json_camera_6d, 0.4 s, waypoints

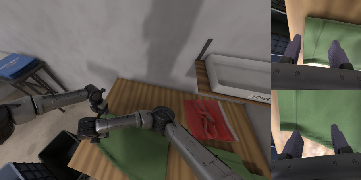R -191 251 544, 2 54 84, 100 -9 3, 59. L -218 139 638, 5 71 70, 95 17 -24, 58. Base. Camera 665, 0 -61 -80
{"right": {"position": [-0.191, 0.251, 0.544], "rotation": [-0.086, -0.835, 0.544, 0.996, -0.085, 0.026], "gripper": 0.059}, "left": {"position": [-0.218, 0.139, 0.638], "rotation": [0.293, -0.681, 0.671, 0.955, 0.173, -0.242], "gripper": 0.058}, "base": [0.000, 0.000, 0.000]}

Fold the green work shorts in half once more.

{"right": {"position": [-0.255, 0.251, 0.571], "rotation": [0.291, -0.819, 0.495, 0.956, 0.233, -0.177], "gripper": 0.052}, "left": {"position": [-0.219, 0.147, 0.650], "rotation": [0.293, -0.679, 0.673, 0.955, 0.176, -0.238], "gripper": 0.052}, "base": [0.000, 0.000, 0.000]}
